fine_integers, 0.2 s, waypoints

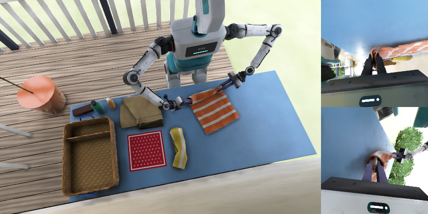R 354 -89 27, -17 85 -50, -10 49 87, 14. L 304 153 27, 14 -86 -50, 99 16 0, 13. Base. Camera 850 -400 1296, -37 6 -93, 22 98 -3
35387,-8863,2694,2555,-26295,-15173,1419,30416,15345,2720,14299,16806,-8264,1324,0,0,0

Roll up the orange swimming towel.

35594,-10047,2897,2558,-26312,-15131,1426,30420,15344,2666,14319,16832,-8241,862,-2,-5,-3
